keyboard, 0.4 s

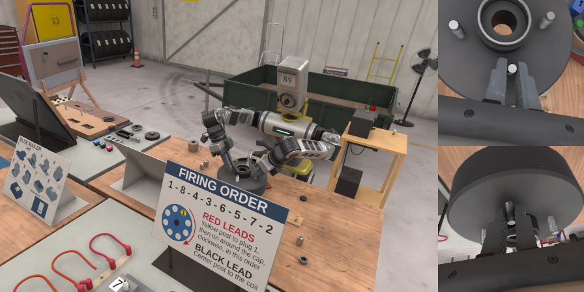R 80 608 965, 42 89 -20, 43 0 90, 12. L 181 609 915, -40 82 41, 71 0 70, 12. Base. Camera 865, 3 47 88, 100 -6 0

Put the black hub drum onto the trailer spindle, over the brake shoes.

R> d11 r29 w46 q1 x12 L> d12 r29 w47 q1 x12
